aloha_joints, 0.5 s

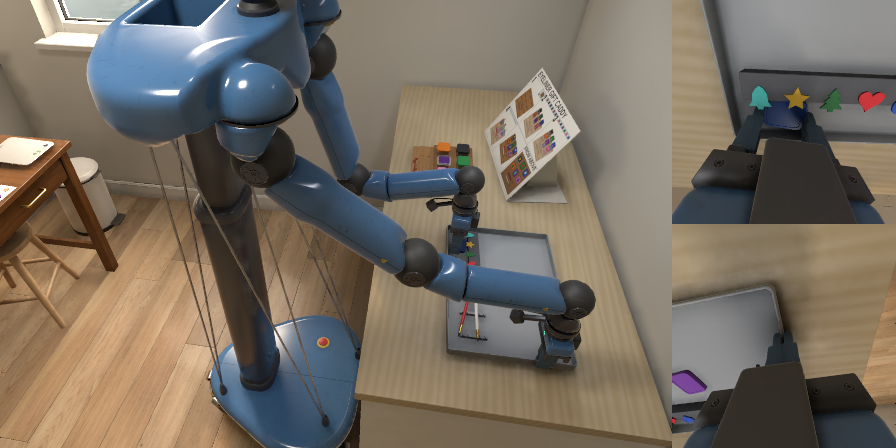R joints 0 46 41 0 -87 -1, 683 -216 861, 0 0 -100, 1 -100 0, 3. L joints -8 11 98 0 -109 1, 494 154 857, 0 0 -100, -14 -99 0, 54. Torso joints 697. Base. Camera 335 -897 1840, -14 73 -67, 99 17 -1
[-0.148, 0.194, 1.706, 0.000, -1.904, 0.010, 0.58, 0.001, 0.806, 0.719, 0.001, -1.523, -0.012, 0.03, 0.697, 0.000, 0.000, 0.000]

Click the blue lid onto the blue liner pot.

[-0.137, 0.184, 1.721, 0.001, -1.908, 0.048, 0.47, 0.003, 0.808, 0.717, 0.000, -1.524, -0.011, 0.00, 0.697, 0.000, 0.000, -0.001]
